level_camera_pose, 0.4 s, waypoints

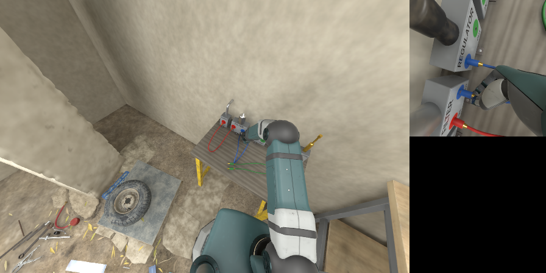R 277 803 646, -25 44 87, 42 85 -31, 0, tips 13 37 124, 16 55 127, 6 43 67. Base. Camera 856, 0 79 62, 100 0 0
R569701411475544587542585469000t500500500i500500500m500500500 B500500500

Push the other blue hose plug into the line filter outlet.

R571699415475542587543586471000t505525489i505471486m500500497
